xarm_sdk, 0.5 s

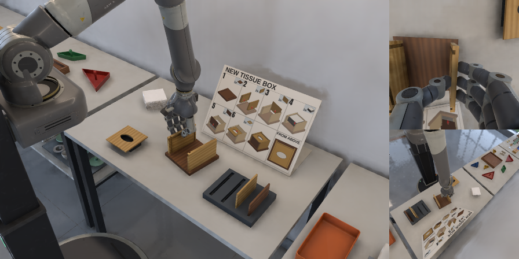R 536 -24 97, 0 10 -100, 5 99 10, 5, tips 0 -15 175, 30 12 178, 0 12 178, -30 13 178. Base. Camera -181 -874 974, 53 58 -62, 74 -68 0
arm.set_servo_cartesian([535.7, -24.0, 97.1, 174.4, -0.2, 177.2])
arm.set_gripper_position(25)
arm.move_thumb(0.0, -15.4, 175.1)
arm.move_index(30.3, 12.3, 177.7)
arm.move_middle(0.0, 12.4, 178.0)
arm.move_ring(-30.3, 12.7, 177.8)
base.move(0.0, 0.0, 0.0)

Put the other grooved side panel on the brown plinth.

arm.set_servo_cartesian([535.6, -30.3, 133.5, 174.4, -0.2, 174.7])
arm.set_gripper_position(160)
arm.move_thumb(0.0, -29.8, 175.4)
arm.move_index(30.3, 25.8, 177.8)
arm.move_middle(0.0, 25.9, 178.1)
arm.move_ring(-30.3, 26.1, 177.8)
